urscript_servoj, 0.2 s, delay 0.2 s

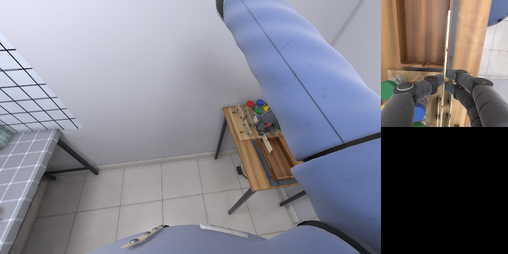R joints 102 -13 133 105 50 1 85, 683 -442 119, 0 3 -100, -11 99 3, 0, tips 0 -11 176, 15 9 177, -15 8 178. Torso joints 870. Base. Camera 134 -6 879, 61 -1 -79, -2 -100 0
servoj([1.7778, -0.2236, 2.3262, 1.8316, 0.8659, 0.0195, 1.4886])
rq_move(255)
set_thumb([0.000, -0.011, 0.176])
set_index([0.015, 0.009, 0.177])
set_middle([-0.015, 0.008, 0.178])
set_torso([0.870])
set_base([0.000, 0.000, 0.0000])

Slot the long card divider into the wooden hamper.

servoj([1.7647, -0.1510, 2.2816, 1.9445, 0.9122, -0.0374, 1.3209])
set_thumb([0.000, 0.009, 0.166])
set_index([0.015, -0.007, 0.170])
set_middle([-0.015, -0.007, 0.170])
